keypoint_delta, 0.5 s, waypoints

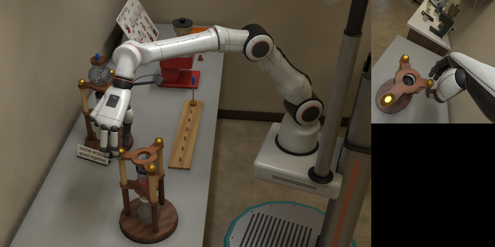R -213 916 1123, -1 100 -1, -40 -1 -92, 40, tips 21 36 177, 34 97 178, 9 97 178, -14 58 93, -31 55 84. Base. Camera 1244, 0 59 81, 100 1 0

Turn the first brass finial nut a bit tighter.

R499502500486500509517501491t500500500i500500500m500500500r500500499l500500500 B500500500
